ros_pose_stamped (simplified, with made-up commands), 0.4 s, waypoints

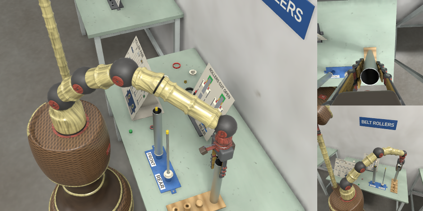R 765 -208 269, 1 0 -100, 48 -88 0, 41. Base. Camera 691 -1049 1539, -13 67 -73, 99 16 -3
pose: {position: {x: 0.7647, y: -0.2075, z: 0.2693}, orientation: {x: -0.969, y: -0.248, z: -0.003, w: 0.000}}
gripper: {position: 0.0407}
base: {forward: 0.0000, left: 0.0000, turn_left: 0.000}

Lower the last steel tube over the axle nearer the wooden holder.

pose: {position: {x: 0.7371, y: -0.2157, z: 0.4171}, orientation: {x: -0.969, y: -0.248, z: -0.003, w: 0.000}}
gripper: {position: 0.0284}
